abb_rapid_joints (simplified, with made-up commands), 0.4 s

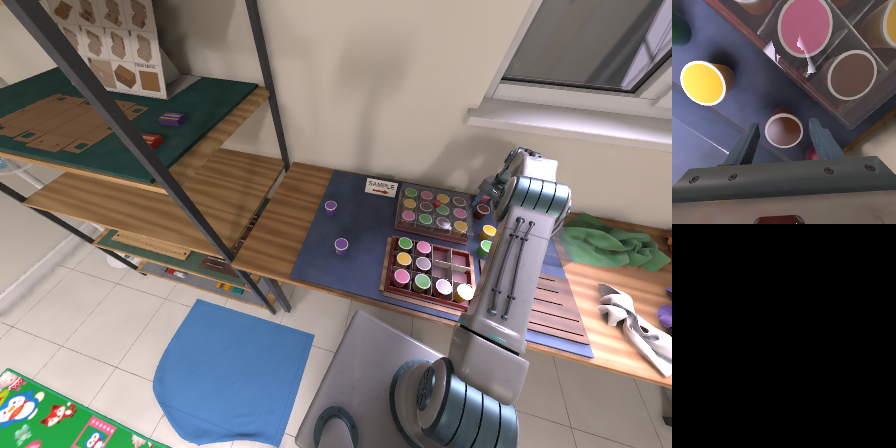R joints 0 65 -10 50 10 65 24, 754 -44 62, 0 -1 -100, 52 85 0, 62. Torso joints 502. Base. Camera -12 185 724, 52 29 -81, 48 -88 0
MoveAbsJ [-0.4,65.4,-9.9,49.6,9.6,65.4,23.7], v10, fine, tool0;
g_MoveTo 61.8;
Set_torso [501.7];
Set_base [0.0,0.0,0.0];

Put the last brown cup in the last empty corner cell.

MoveAbsJ [-0.4,65.5,-9.9,49.4,9.6,65.5,23.7], v10, fine, tool0;
g_MoveTo 42.8;
